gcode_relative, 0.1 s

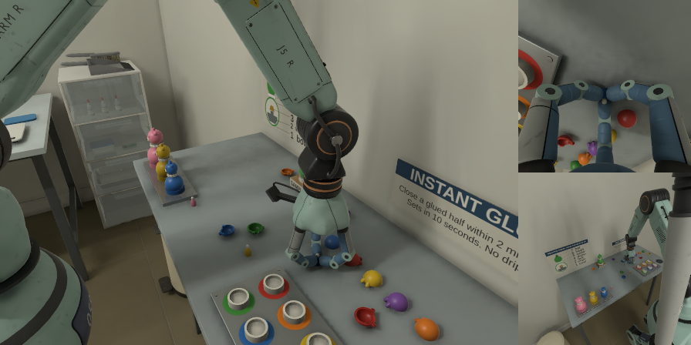R 432 -128 805, -1 0 -100, 100 1 -1, 7, tips 0 -12 132, 10 6 132, -10 6 133. Base. Camera 145 -501 1239, 38 79 -47, 89 -45 -4

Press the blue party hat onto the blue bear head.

G91 G1 X0.0 Y0.0 Z4.1 A0.0 B0.0 C0.0 S0.0
